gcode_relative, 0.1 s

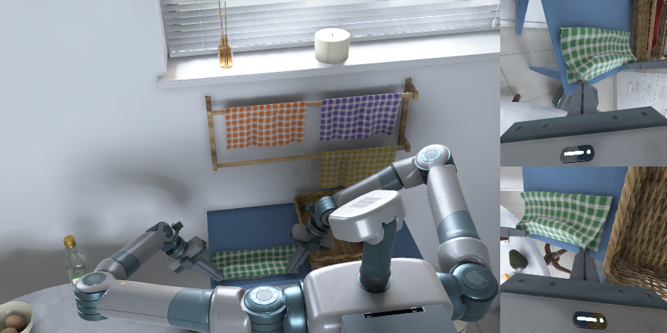R 510 112 33, 0 45 -89, 0 -89 -45, 2. L 511 352 31, 0 -64 -77, -1 -77 64, 2. Base. Camera -752 311 1364, 81 -5 -58, -10 -99 -5

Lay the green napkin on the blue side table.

T1 G91 G1 X2.4 Y0.4 Z-3.2 A0.6 B0.0 C-0.4 S0.0
T2 G91 G1 X2.8 Y0.0 Z-3.0 A-0.7 B-0.3 C0.0 S0.0
